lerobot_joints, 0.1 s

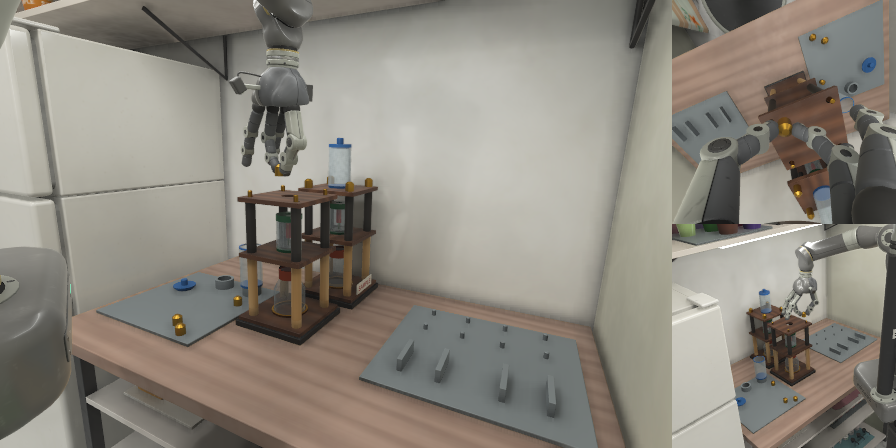R joints 14 21 51 96 -36 80 -76, 523 257 376, 0 8 -100, -5 100 8, 15, tips 0 -18 175, 30 95 176, 0 20 177, -30 94 176. Torso joints 804. Base. Camera 187 -419 417, 56 80 -21, 82 -57 2
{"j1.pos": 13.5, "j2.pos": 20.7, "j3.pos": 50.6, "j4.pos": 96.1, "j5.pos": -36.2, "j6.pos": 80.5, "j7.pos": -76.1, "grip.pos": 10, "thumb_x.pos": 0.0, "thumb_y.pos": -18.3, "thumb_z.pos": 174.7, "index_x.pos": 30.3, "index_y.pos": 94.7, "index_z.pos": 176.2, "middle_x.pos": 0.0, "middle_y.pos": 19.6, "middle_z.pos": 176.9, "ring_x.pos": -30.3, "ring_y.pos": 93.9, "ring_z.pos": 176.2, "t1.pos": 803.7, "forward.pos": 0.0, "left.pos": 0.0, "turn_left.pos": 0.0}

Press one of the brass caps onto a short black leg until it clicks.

{"j1.pos": 13.5, "j2.pos": 22.9, "j3.pos": 49.0, "j4.pos": 94.1, "j5.pos": -37.8, "j6.pos": 81.2, "j7.pos": -76.9, "grip.pos": 0, "thumb_x.pos": 0.0, "thumb_y.pos": 7.6, "thumb_z.pos": 161.2, "index_x.pos": 30.3, "index_y.pos": 95.4, "index_z.pos": 176.1, "middle_x.pos": 0.0, "middle_y.pos": -19.8, "middle_z.pos": 155.0, "ring_x.pos": -30.3, "ring_y.pos": 94.0, "ring_z.pos": 176.1, "t1.pos": 803.7, "forward.pos": 0.0, "left.pos": 0.0, "turn_left.pos": 0.0}
